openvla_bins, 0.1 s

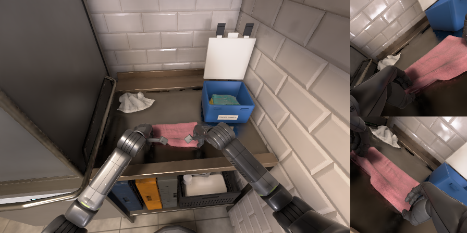R 105 117 715, -6 66 75, -17 -74 65, 20, tips 15 29 124, 21 64 125, 4 65 125, -13 65 122, -28 67 109. L -117 109 716, 5 56 83, 0 83 -56, 18, tips 15 -30 124, 21 -63 125, 4 -63 125, -13 -63 122, -28 -66 109. Base. Head -6 46. Camera 1476, 0 -70 -72

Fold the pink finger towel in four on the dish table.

128 128 128 128 128 128 53 128 128 128 128 128 128 128 128 128 128 128 128 128 128 128 128 128 128 128 128 128 49 128 128 128 128 128 128 128 128 128 128 128 128 128 128 128 128 128 128 128 128
